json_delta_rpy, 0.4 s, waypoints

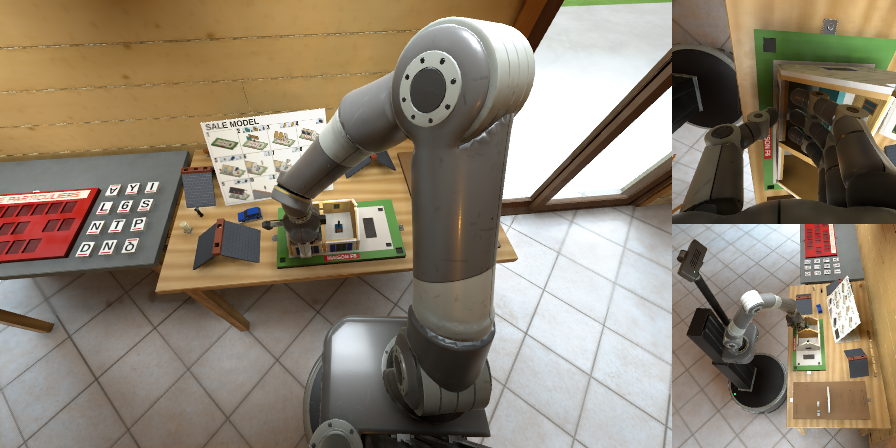R 423 260 84, 11 1 -99, 99 11 11, 14, tips 0 -19 176, 30 17 178, 0 18 178, -30 18 178. Base. Head 1 57. Camera 11 159 811, 55 1 -83, 2 -100 0

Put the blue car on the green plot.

{"arm": {"position": {"x": 0.1, "y": 0.0, "z": 20.7}, "rotation": {"roll": 0.0, "pitch": 0.1, "yaw": 0.0}, "grip": 0.16, "thumb": {"thumb_x": 0.0, "thumb_y": -5.0, "thumb_z": 0.0}, "index": {"index_x": 0.0, "index_y": 4.9, "index_z": 0.0}, "middle": {"middle_x": 0.0, "middle_y": 5.8, "middle_z": 0.0}, "ring": {"ring_x": 0.0, "ring_y": 4.9, "ring_z": 0.0}}, "base": {"forward": -0.2, "left": 0.0, "turn_left": 0.0}}
